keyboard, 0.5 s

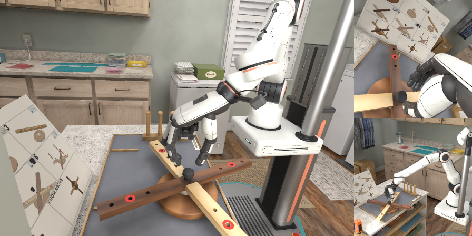R 51 321 487, -1 100 0, -100 -1 6, 37, tips 21 37 177, 34 95 178, 9 96 178, -14 57 93, -31 56 84. Camera 448, 2 39 92, 100 -6 0

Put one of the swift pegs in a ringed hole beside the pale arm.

> a31 r44 w66 i1 q13 j4 ring 0 0 1
